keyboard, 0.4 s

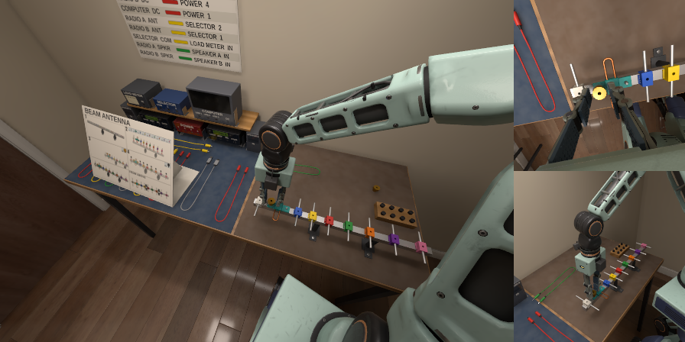R 48 543 316, 1 100 0, 96 -1 -27, 33. Head 33 52. Camera 675, 0 78 62, 100 0 0

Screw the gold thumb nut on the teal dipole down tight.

> f1 q42
